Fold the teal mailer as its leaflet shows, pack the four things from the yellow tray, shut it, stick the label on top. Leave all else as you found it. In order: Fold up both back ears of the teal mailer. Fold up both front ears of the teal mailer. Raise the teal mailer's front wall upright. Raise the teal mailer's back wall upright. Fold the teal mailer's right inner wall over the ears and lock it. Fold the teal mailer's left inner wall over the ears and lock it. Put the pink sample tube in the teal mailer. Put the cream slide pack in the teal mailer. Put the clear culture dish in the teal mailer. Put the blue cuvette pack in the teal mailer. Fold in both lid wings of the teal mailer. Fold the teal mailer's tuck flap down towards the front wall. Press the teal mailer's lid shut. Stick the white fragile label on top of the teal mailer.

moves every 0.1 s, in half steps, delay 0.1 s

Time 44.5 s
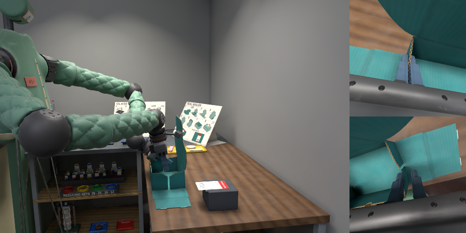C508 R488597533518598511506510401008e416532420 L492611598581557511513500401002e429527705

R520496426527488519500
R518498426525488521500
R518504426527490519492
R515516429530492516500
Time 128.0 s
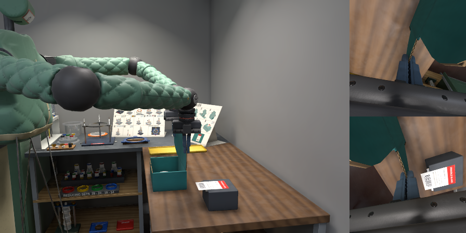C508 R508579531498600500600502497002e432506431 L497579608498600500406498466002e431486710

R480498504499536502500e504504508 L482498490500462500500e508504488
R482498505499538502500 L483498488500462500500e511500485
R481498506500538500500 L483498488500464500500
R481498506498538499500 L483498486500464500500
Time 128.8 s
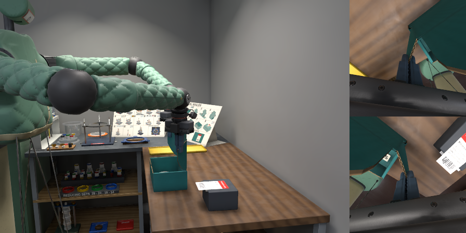C508 R501579533499600500583501444002e430507429 L491579604498600500439499421002e432486709

R484498511500536500500e510506516 L489498482500464500500
R485498514499536502500 L491498482500464500500
R486498517499536502500 L491498482500464500500e516504478
R486498517499538502500 L494498481500464500500e516504478
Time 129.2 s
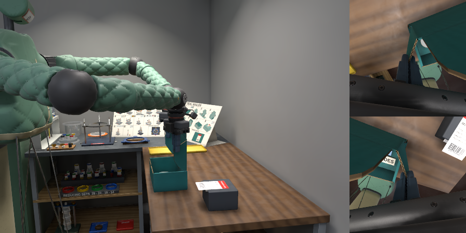C508 R498579535499600500564501423002e431508429 L489579600499600500463499407002e433486708

R489498515500536500500 L494498481500464500500
R488498517500536500500 L495498482500464500500
R490498518499536502500 L498498480500464500500
R492498518500534500500 L498498480501464498500
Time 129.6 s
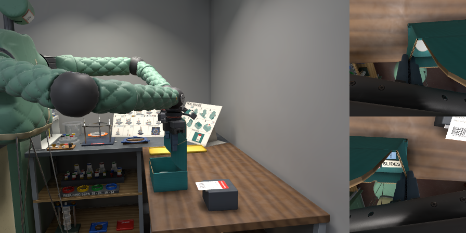C508 R496579539499600500539500408002e431509431 L488579596499600500491500400002e435486705

R490500518501534496500 L495500482499466496500e516506478
R485504514504532489500 L489504482500470487500
R477508512506526481500 L483508482502474480500
R473516504507516473500 L475516486503484472500
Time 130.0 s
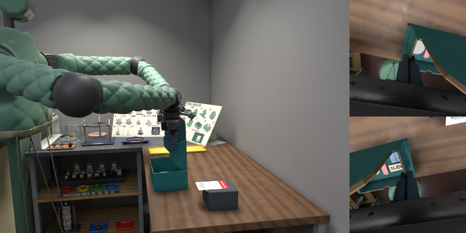C508 R494579542503600501513500401002e431509432 L487579593503600500517500402002e436485703

R475518500506508468500 L474518489504492468500
R473520498505502466500 L475522494505498466500e505510491
R473522498505500464500e477528474 L474524496505500464500e508514488
R478524497505498466500e476524475 L478526497505500464500e509524486
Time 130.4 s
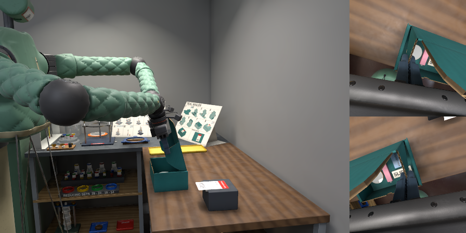C508 R489584543527596504505503400002e426515425 L482584590526596504525497403002e436486702

R482522498505498466500e476526482 L480526498505500466500
R479528500505500466500 L482530498507502466500
R481528500505500466500 L482532498507502465500
R485528499505500466500 L484532499505500464500
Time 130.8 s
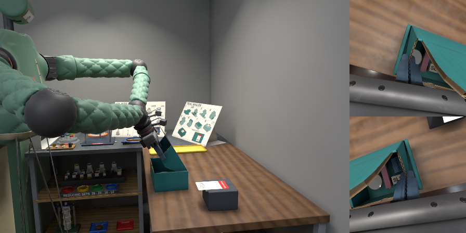C508 R484590542551585508506505400002e420521419 L478589590551586508524495403002e438491700

R485528499505498466500 L485532499505500464500e514548469
R487530500505498466500 L490532499507502466500e515544467
R491526501505500470500 L492530499505502470500e512544470
R496504501501498492500 L496508501503502490500
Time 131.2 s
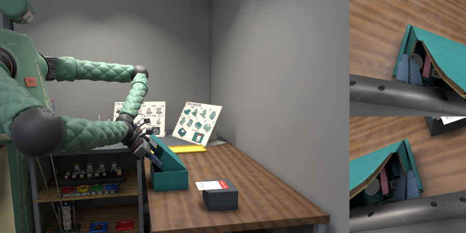C508 R482597541572568511508507401002e413532416 L475596589572569511522492403002e440501695

R500484500495496515500 L501486504501502517500
R508468502493496529500 L506472506500504532500
R510464503491496533500e537442514 L508468507499504535500e491450520
R510464503491496535500e539442517 L510468508497504535500e493448516
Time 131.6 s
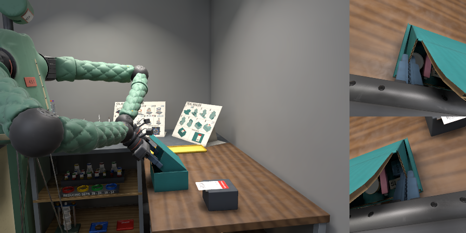C508 R482595541568573511509506401002e414529416 L476595589568573510521494402002e440499696

R510466503492496531500e534454519 L511468506498504533500
R506476502496498520500e522472516 L508478502500502521500
Re510492509 L502490501
R497496501500498500500
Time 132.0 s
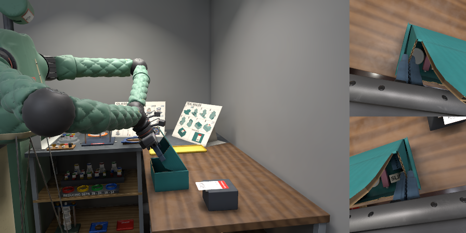C508 R485589541550587508510503401002e420518419 L478589590550586508520497402002e438489700

hold
L498496499500500500500
hold
R497496501500500500514 L498498499500500500514
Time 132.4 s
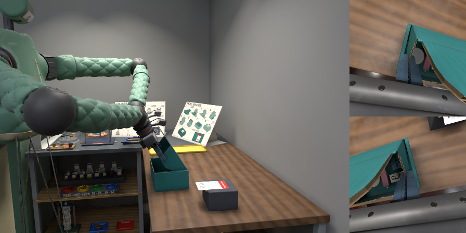C508 R485589541549587508511503401002e420518419 L478589590549587508520497402002e438489700

hold
hold
hold
R494494500499498497500 L494494504500502500508
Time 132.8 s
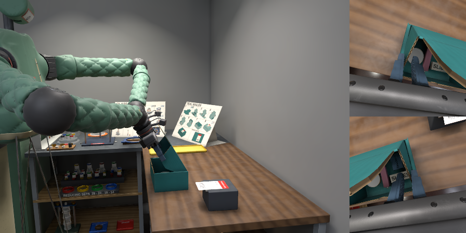C508 R485589541549587508511503401016e420518419 L478589590549587508520497402016e438489700

R475466498496492494500 L475476519502504501500
R459440497492484493506 L457460541502504501515
R461436498487476494500 L458472570503504505500
R470450503483472494510e507460498 L470496591500504513516e440488575
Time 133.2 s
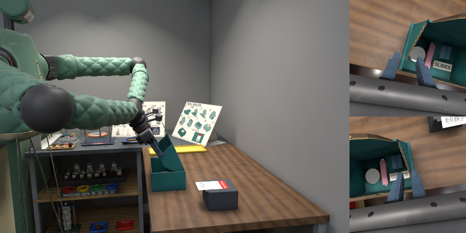C508 R480583541552585508517499402016e419515417 L473585594549587507518498402039e434486705

R479460506480470496500e513458504 L500512590499502523500e447486567
R485462506480470498504 L528516576496502530510e460488544
R487464502480470498500 L555516545495502534500e491490510
R483462501482468498505 L575514522495500536509e516494482
